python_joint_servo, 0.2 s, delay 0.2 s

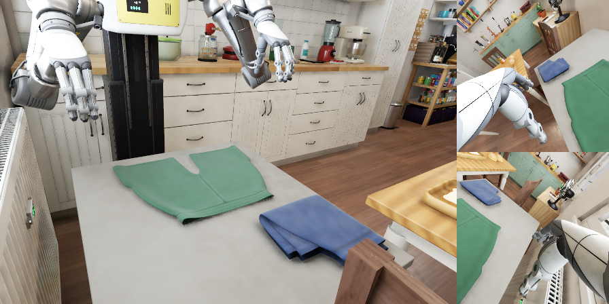R joints 6 20 -9 140 12 -105 23, 485 -287 245, 0 0 -100, 100 0 0, 104, tips 9 -10 133, 25 112 135, 7 113 135, -11 113 131. L joints 19 29 -24 143 16 -114 45, 496 222 301, 0 0 -100, -100 0 0, 104, tips 9 10 133, 25 -112 135, 6 -113 135, -11 -113 131. Torso joints 798. Base. Camera 1109 -366 414, -73 55 -41, 57 82 7
right.servo_j([0.103, 0.350, -0.153, 2.436, 0.203, -1.828, 0.395])
right.gripper.move(0.104)
right.move_thumb(0.009, -0.010, 0.133)
right.move_index(0.025, 0.112, 0.135)
right.move_middle(0.007, 0.113, 0.135)
right.move_ring(-0.011, 0.113, 0.131)
left.servo_j([0.336, 0.507, -0.415, 2.502, 0.285, -1.992, 0.779])
left.gripper.move(0.104)
left.move_thumb(0.009, 0.010, 0.133)
left.move_index(0.025, -0.112, 0.135)
left.move_middle(0.006, -0.113, 0.135)
left.move_ring(-0.011, -0.113, 0.131)
torso.move(0.798)
base.move(0.000, 0.000, 0.000)

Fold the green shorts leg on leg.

right.servo_j([0.093, 0.351, -0.151, 2.455, 0.202, -1.833, 0.396])
left.servo_j([0.333, 0.507, -0.419, 2.523, 0.279, -2.006, 0.784])
base.move(0.056, 0.021, -0.065)
